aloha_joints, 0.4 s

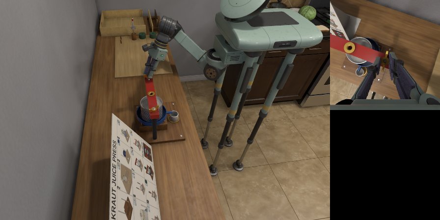R joints 43 118 -53 105 -71 100 55, 644 161 254, 38 15 -91, 34 -94 -1, 20. Torso joints 611. Base. Camera 709 1066 907, -11 -69 -71, -99 15 1
[0.743, 2.051, -0.919, 1.841, -1.241, 1.742, 0.958, 0.17, 0.611, 0.000, 0.000, 0.000]

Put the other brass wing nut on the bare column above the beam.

[0.749, 2.041, -0.927, 1.862, -1.250, 1.729, 0.965, 0.09, 0.611, 0.000, 0.000, 0.000]
